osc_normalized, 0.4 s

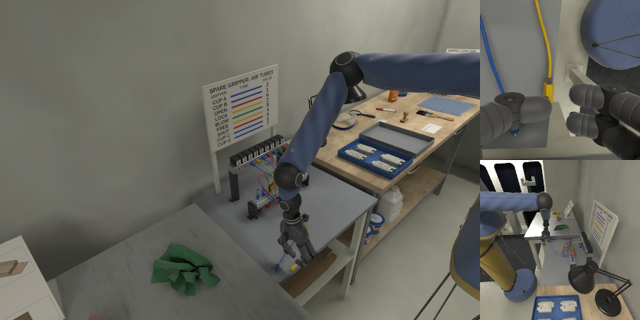R 555 113 58, -16 0 -99, -99 4 16, 14, tips 0 -19 158, 15 18 160, -15 17 160. Base. Camera 175 685 941, 63 -55 -54, -69 -72 -7

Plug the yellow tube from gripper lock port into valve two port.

[-0.004, -0.001, -0.102, 0.005, 0.004, 0.009, 0.82, 0.000, 0.000, 0.000, 0.000, 0.000, 0.000, 0.000, 0.000, 0.000, 0.000, 0.000, 0.000]
